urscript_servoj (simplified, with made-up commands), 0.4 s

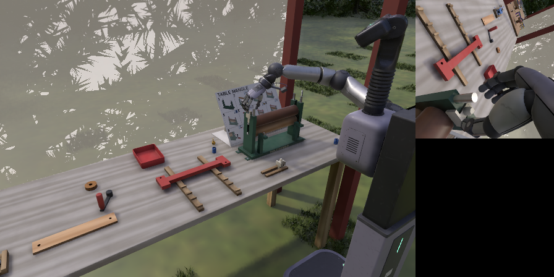R joints 107 15 90 74 -66 -58 -36, 532 139 254, 24 3 -97, 0 100 4, 45, tips 13 11 105, 18 68 106, 3 68 105, -11 68 102. Torso joints 707. Base. Camera -450 947 771, 77 -44 -47, -51 -86 -3
servoj([1.8599, 0.2553, 1.5640, 1.2984, -1.1506, -1.0104, -0.6255])
rq_move(114)
set_thumb([0.013, 0.011, 0.105])
set_index([0.018, 0.068, 0.106])
set_middle([0.003, 0.068, 0.105])
set_ring([-0.011, 0.068, 0.102])
set_torso([0.707])
set_base([0.000, 0.000, 0.0000])

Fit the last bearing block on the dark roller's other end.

servoj([1.9161, 0.3345, 1.5894, 1.4830, -1.1779, -1.0153, -0.4877])
set_thumb([0.013, 0.010, 0.105])
set_base([0.000, 0.000, 0.0001])
